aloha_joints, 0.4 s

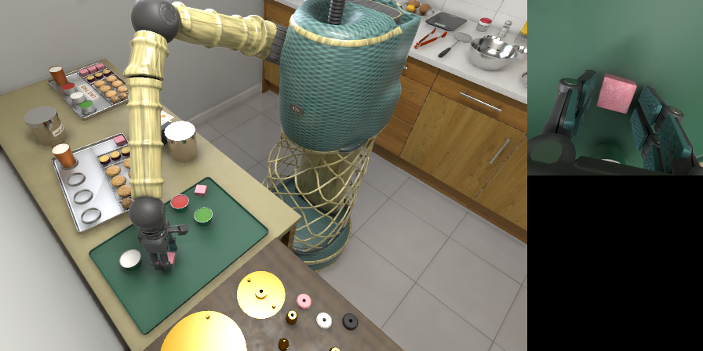R joints 119 2 30 85 140 45 -85, 815 11 33, 0 0 -100, 77 64 0, 54. Torso joints 608. Base. Camera 978 536 938, -50 -44 -74, -68 73 2
[2.070, 0.035, 0.522, 1.486, 2.438, 0.782, -1.486, 0.48, 0.608, 0.000, 0.000, 0.000]

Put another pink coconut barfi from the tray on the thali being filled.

[2.071, 0.035, 0.522, 1.487, 2.438, 0.782, -1.485, 0.31, 0.608, 0.000, 0.000, 0.000]
